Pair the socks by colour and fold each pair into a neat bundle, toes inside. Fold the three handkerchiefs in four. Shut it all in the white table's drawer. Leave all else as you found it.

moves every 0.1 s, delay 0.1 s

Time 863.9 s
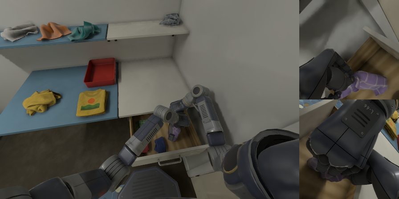C552 R542668341509599510402510483000t519544624i520559624m508552626r487550621l473552609e571632272 L546667322505598518400505495000t513467624i517453624m504454626r488453622l473451609e465631259 E490552

R507501500 L506501500
R507501500 L507500500500500499500
R507501501 L508500500
R507501501500500499500e508496502 L507501500500500499500
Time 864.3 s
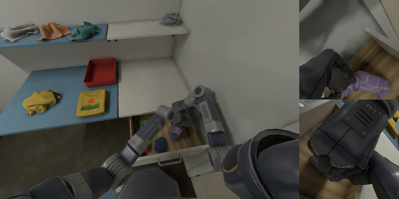C552 R545669341509599510402511483000t519544624i520559624m508552626r487550621l473552609e572632271 L549668323505598518400505495000t513467624i517453624m504454626r488453622l473451609e467630261 E490552

R508501500 L507501500
R508501500500500498500 L507501500500500498500
R506501501 L507501500
R506501501501500497500 L506501500500500498500
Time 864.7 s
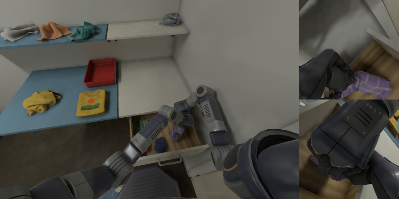C552 R549669342510599510402512483000t519544624i520559624m508552626r487550621l473552609e574631272 L553668323506598518400507496000t513467624i517453624m504454626r488453622l473451609e469629262 E490552

R507502500501500497500 L507501500501500497500
R507502500501500497500 L507502500501500496500
R507502500501500497500 L506503500500500497500
R506502500501500497500 L505503501500500497500
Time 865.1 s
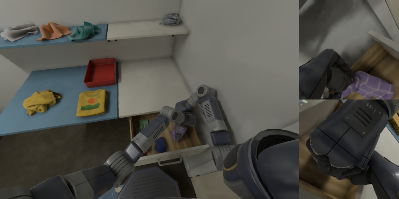C552 R553670343515598511403516484000t519544624i520559624m508552626r487550621l473552609e575631272 L557669324511598518401512496000t513467624i517453624m504454626r488453622l473451609e470628262 E490552

R505502500500500497500 L505502500500499497500
R504501500 L504502499
R503501500500500499500 L503502500500500499500
hold
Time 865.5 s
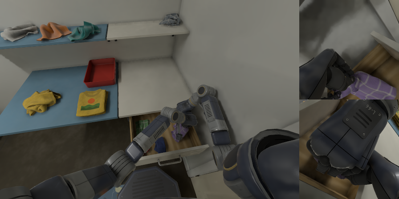C552 R555671343518598512403520483000t519544624i520559624m508552626r487550621l473552609e575630272 L560670324514597518401515495000t513467624i517453624m504454626r488453622l473451609e471627263 E490552

L499500499501500499500
hold
hold
hold
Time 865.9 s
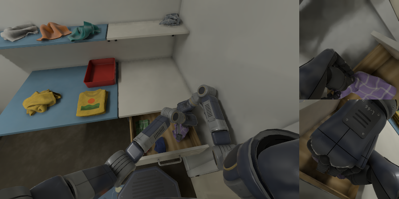C552 R556671343519598512403520484000t519544624i520559624m508552626r487550621l473552609e575630272 L560670325515597518401516495000t513467624i517453624m504454626r488453622l473451609e471627262 E490552

R499502499 L499502499
R499505499501500499500 L499505499
R499507499 L499507499
R499508499500499499500 L499509498500500499500
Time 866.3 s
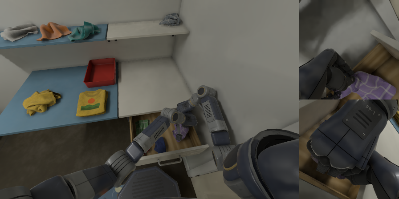C552 R556673343519597512404521484000t519544624i520559624m508552626r487550621l473552609e575631271 L560672325515597518401516495000t513467624i517453624m504454626r488453622l473451609e471627263 E490552

R499510499 L499510498
R499510499500500499500 L499511499500500499500
R499510499 L498511499
R498510499501500499500 L497510499500500499500
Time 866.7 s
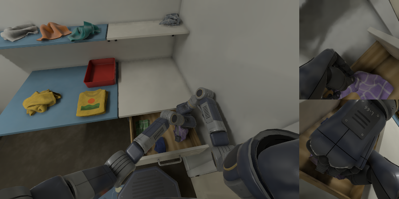C552 R556676343520597512404522483000t519544624i520559624m508552626r487550621l473552609e574631271 L560676324516597518402517495000t513467624i517453624m504454626r488453622l473451609e471628262 E490552

R496511498 L496510498500500499500
R495510498500500499500 L495510498
R494509498 L494510498500500499500
R494509498 L493510498
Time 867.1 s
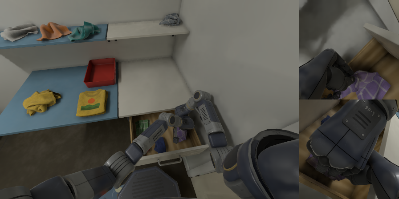C552 R554682343521597512404523483000t519544624i520559624m508552626r487550621l473552609e573632270 L559681324517597518402518495000t513467624i517453624m504454626r488453622l473451609e470628262 E490552

R494510498501500499500 L493510498
R494510498 L494510498
R493509498 L494510498
R493508498 L493509498
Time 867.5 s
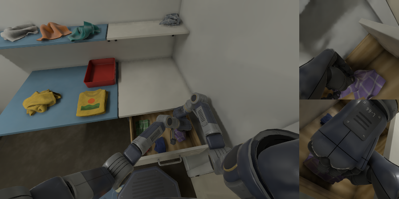C552 R552686343522597513404524484000t519544624i520559624m508552626r487550621l473552609e571633269 L556686324517597518402519495000t513467624i517453624m504454626r488453622l473451609e468629261 E490552

R494508498 L494508498500500499500
R494507498 L494507498
R495506498 L495506498
R496505498 L496505498
